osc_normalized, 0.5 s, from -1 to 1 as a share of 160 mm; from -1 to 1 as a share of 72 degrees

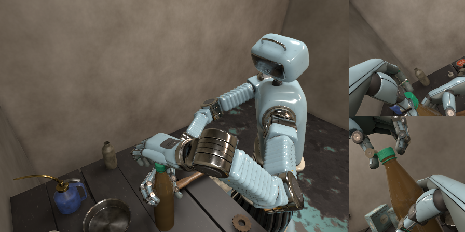R 436 516 162, -55 77 -33, 74 63 24, 61, tips 17 51 128, 25 129 127, 6 129 128, -11 130 123, -27 128 106. L 454 509 288, 2 -8 -100, -87 49 -6, 40, tips 16 -60 127, 25 -117 128, 6 -118 128, -11 -118 122, -28 -121 106. Camera 322 907 730, 20 -80 -56, -97 -24 1

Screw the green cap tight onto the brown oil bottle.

[-0.002, 0.001, 0.001, 0.000, 0.000, 0.000, 0.15, 0.000, 0.000, 0.000, 0.000, 0.000, 0.000, 0.000, 0.000, 0.000, 0.000, 0.000, 0.000, 0.000, 0.000, 0.000, 0.000, 0.011, 0.008, 0.004, 0.000, 0.688, 0.26, 0.000, 0.000, 0.000, 0.000, 0.000, 0.000, 0.000, 0.000, 0.000, 0.000, 0.000, 0.000, 0.000, 0.000, 0.000]
